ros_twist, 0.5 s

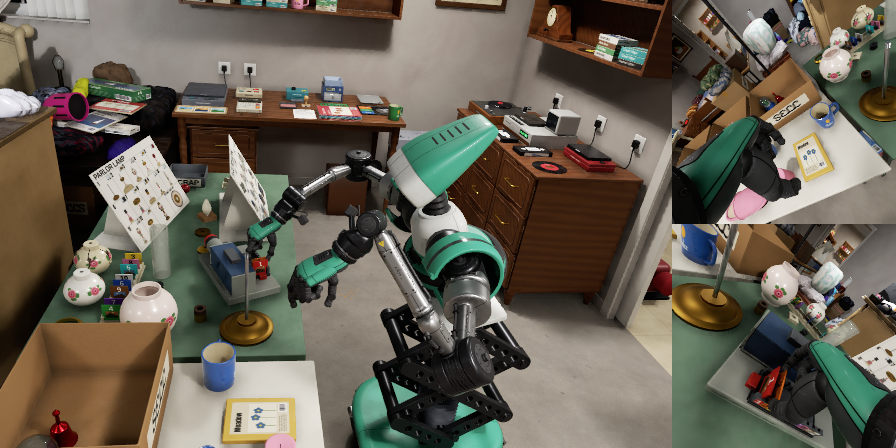R 570 -203 825, 10 4 -99, 92 37 11, 30, tips 14 16 124, 15 76 125, 6 45 63, -10 43 56, -22 42 51. L 479 325 1045, 0 -1 -100, -100 -1 0, 37, tips 15 -11 124, 15 -83 126, 6 -43 74, -10 -40 66, -21 -39 60. Base. Camera 621 1213 1701, -18 -87 -46, -98 15 8

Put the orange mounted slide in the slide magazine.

right_twist: {linear: {x: -0.002, y: -0.001, z: -0.004}, angular: {x: -0.01, y: 0.01, z: 0.00}}
right_gripper: {position: 0.015}
right_thumb: {thumb_x: -0.001, thumb_y: -0.006, thumb_z: 0.002}
right_index: {index_x: 0.000, index_y: 0.006, index_z: 0.002}
right_middle: {middle_x: 0.000, middle_y: 0.000, middle_z: 0.000}
right_ring: {ring_x: 0.000, ring_y: 0.000, ring_z: 0.000}
right_little: {little_x: 0.000, little_y: 0.000, little_z: 0.000}
left_twist: {linear: {x: 0.000, y: 0.000, z: 0.000}, angular: {x: 0.00, y: 0.00, z: 0.00}}
left_gripper: {position: 0.037}
left_thumb: {thumb_x: 0.000, thumb_y: 0.000, thumb_z: 0.000}
left_index: {index_x: 0.000, index_y: 0.000, index_z: 0.000}
left_middle: {middle_x: 0.000, middle_y: 0.000, middle_z: 0.000}
left_ring: {ring_x: 0.000, ring_y: 0.000, ring_z: 0.000}
left_little: {little_x: 0.000, little_y: 0.000, little_z: 0.000}
cmd_vel: {linear: {x: 0.000, y: 0.000}, angular: {z: 0.000}}
